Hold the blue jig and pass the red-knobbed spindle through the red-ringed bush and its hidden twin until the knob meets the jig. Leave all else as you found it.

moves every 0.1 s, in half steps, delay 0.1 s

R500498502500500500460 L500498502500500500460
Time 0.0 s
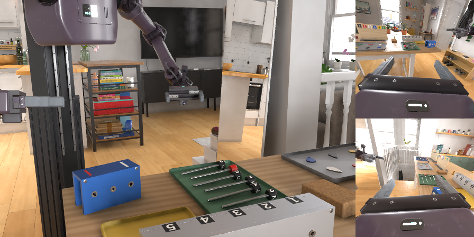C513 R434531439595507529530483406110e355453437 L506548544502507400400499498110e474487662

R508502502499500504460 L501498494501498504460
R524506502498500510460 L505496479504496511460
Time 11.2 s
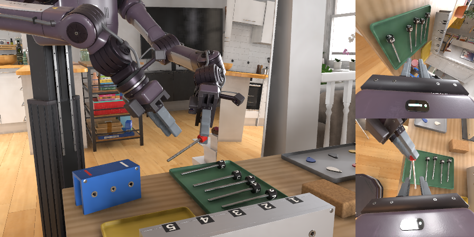C513 R492549429555582517551483416037e381477432 L513555440487558420506420441018e490504564

R423500443504498519540 L523488516493496494500
R421504445504498519534 L543478526488494491500e504514528
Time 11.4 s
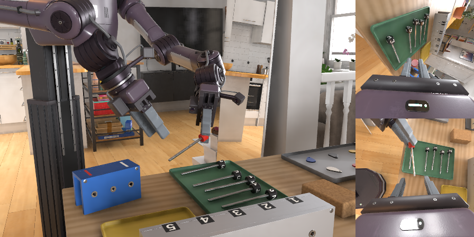C513 R483549422549585518553488416066e379474431 L516554442489556418505418443018e491505566

R420506446502498519500 L563468537480492487500e505518540
R425508450502498517500 L571462541478492487500e510516543
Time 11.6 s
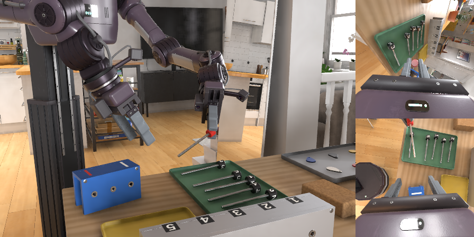C513 R475550416542588519554492416086e378472431 L523551445494551414503414449018e491507571

R434514456502498517500 L567464540478492487500
R448516465501498513500 L554472531482492488500
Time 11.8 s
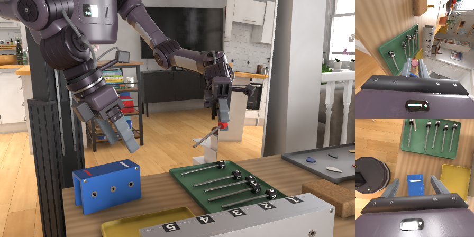C513 R467551411537591521555497417085e378471431 L531547450499544410500410456018e492509577

R465510475500498508500 L538480523488494491500
R478506487501500506500 L521486515493496496500
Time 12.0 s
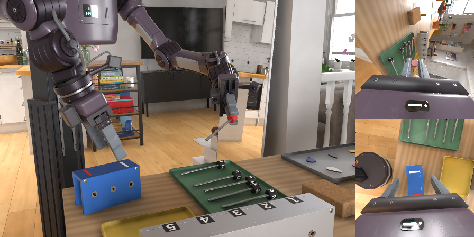C513 R463553407534592521556499417085e378471431 L535545452503540408497408460018e492510580

R490502498
R497498503
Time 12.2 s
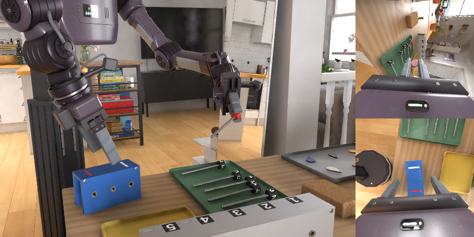C513 R462553407532592522556500417085e378471430 L536544452504539408497408461018e492510580

hold
hold
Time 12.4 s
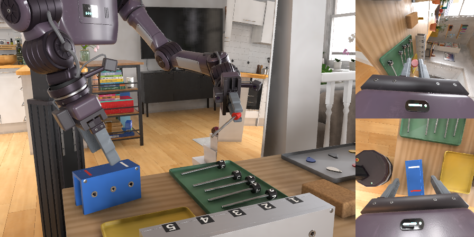C513 R462553407532592521555500417085e378471430 L536544452504539408497408461018e492510580

hold
R501514504 L500498502
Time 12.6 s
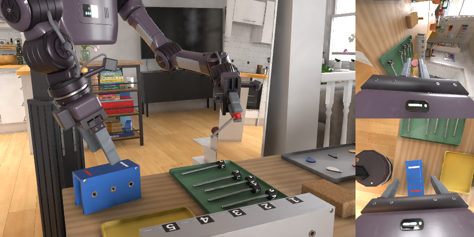C513 R462553407532592521555500417085e378471430 L536544452504539408497408461018e492510580

R503532507500500500485
R506538510
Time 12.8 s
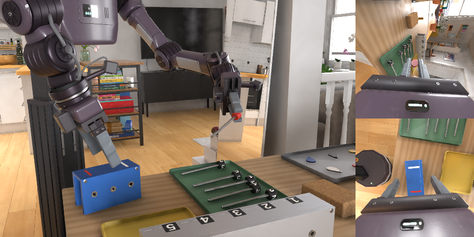C513 R463557407532592522556500417085e379473431 L536544452504539408497408461018e492510580

R510536509
R508532510
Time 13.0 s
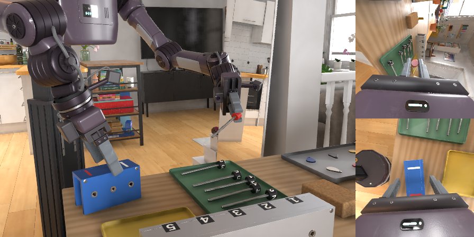C513 R464561408532592522556500417070e381475431 L536545452504539408497408461018e492510580

R506524510
R504512507
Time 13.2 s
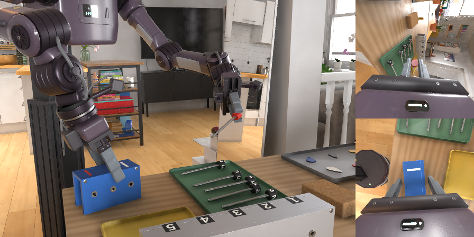C513 R465564409532592522556500417070e382476431 L536544452504539408497408461018e492510580

R501504502
hold
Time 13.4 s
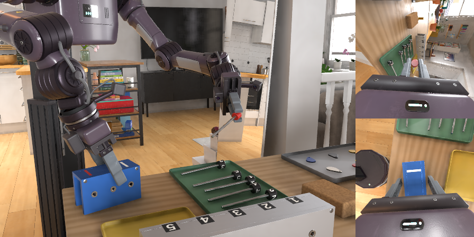C513 R465565409532592522555500417070e383476431 L536544452504539408497408461018e492510580

hold
R499496504500500500460
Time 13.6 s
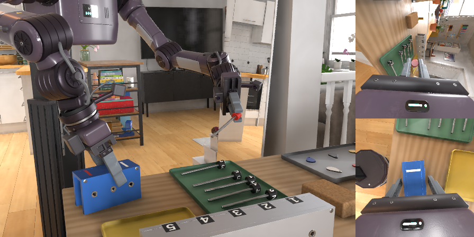C513 R465565408532592522555500417070e383476431 L536544452504539408497408461018e492510580

R499496504500500500460
R499498504500500500460
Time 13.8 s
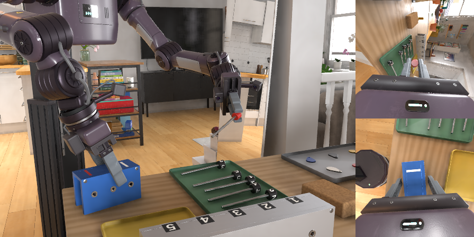C513 R465565409532592522555500417070e383476431 L536544452504539408497408461018e492510580

hold
R499498504500500500460
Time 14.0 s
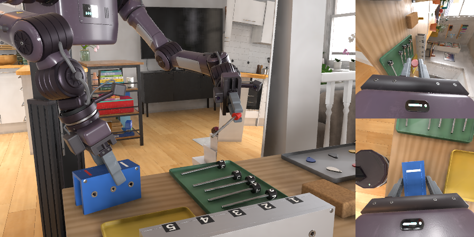C513 R465565409532592522556500417053e383476431 L536544452504539408497408461018e492510580

R499498504500500500490
R499498504500500500490
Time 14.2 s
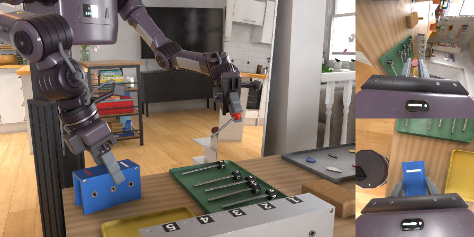C513 R465565409532592522556500417053e383476431 L536544452504539408497408461018e492510580

R499498504500500500490
hold
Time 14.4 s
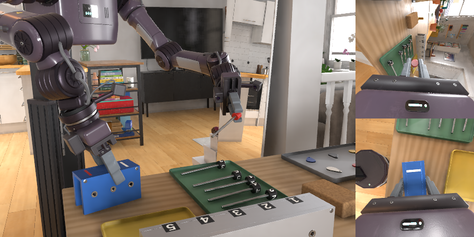C513 R465565409532592522556500417053e383476431 L536544452504539408497408461018e492510580

hold
hold
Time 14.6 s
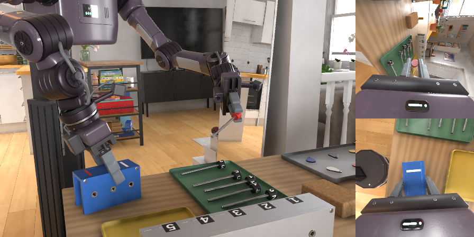C513 R465565409532592522556500417053e383476431 L536544452504539408497408461018e492510580

hold
hold
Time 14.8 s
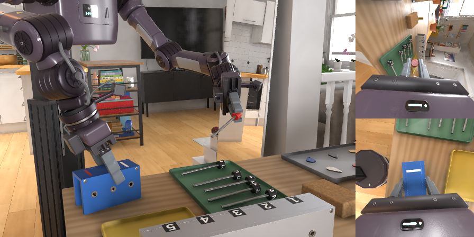C513 R465565409532592522556500417053e383476431 L536544452504539408497408461018e492510580

R500478502 L503496505499500498500
R501456502 L506494508
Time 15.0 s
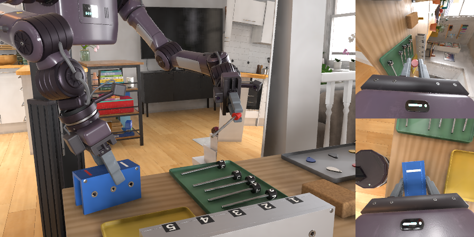C513 R465564409532592522556501417053e382476431 L537544452504539408497408461018e493510580

R516436504500508498500 L508492510497500497500
R531428509502516499500 L511490513495498497500
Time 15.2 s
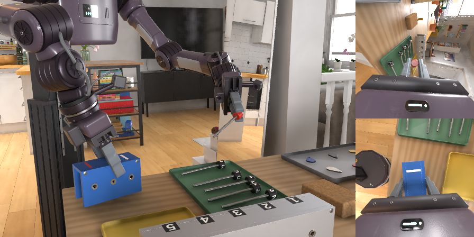C513 R467558409533592521553501415053e381474431 L538544453504538407496408462018e493510581

R551446512506524499500 L517490516495498497500
R567474513506530499500 L519486515493498496500
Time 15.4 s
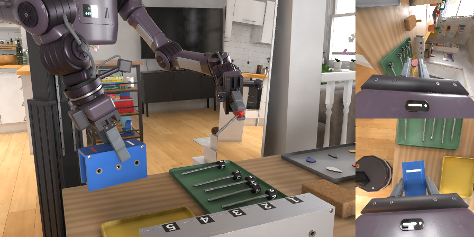C513 R472552410535591520546502411053e384474430 L539543454506536407495407464018e493510582

R573488513508534500500 L524486514491498496500
R571488512508534500500 L527486517491496494500
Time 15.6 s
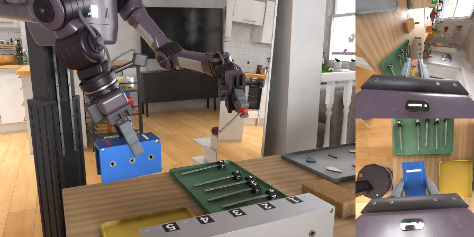C513 R480551411537591519534506406053e388476431 L542542456507533406493406467018e493510583

R569486514506534499500 L528484521491496494500
R569484514506534499500 L526480520491496494500
